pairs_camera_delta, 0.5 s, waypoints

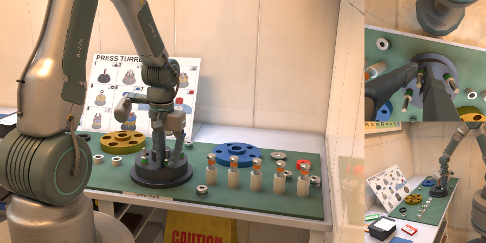R -51 110 1133, 1 94 35, -93 -12 35, 18. Base. Camera 556, -1 -94 -34

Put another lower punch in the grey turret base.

position x=-2 y=-1 z=-1 grip=+13 | base forward=+0 left=+0 turn_left=+0.0
